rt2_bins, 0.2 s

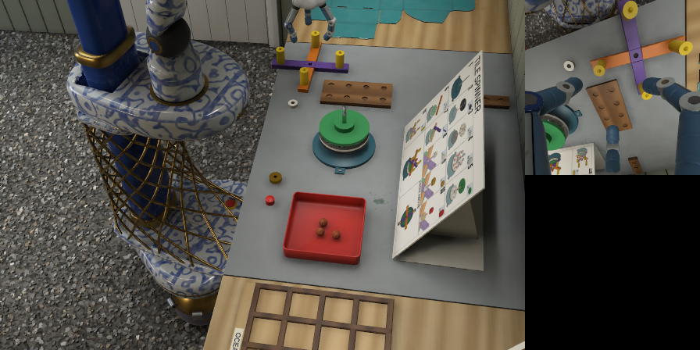R 344 230 170, 0 -1 -100, 52 86 -1, 80, tips 0 -48 146, 41 24 146, -42 24 146. Base. Camera 983 -1106 1228, -36 58 -73, 89 46 -7

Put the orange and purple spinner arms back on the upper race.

0 111 147 106 128 127 132 111 128 128 128 128 128 128 128 128 128 128 128 128
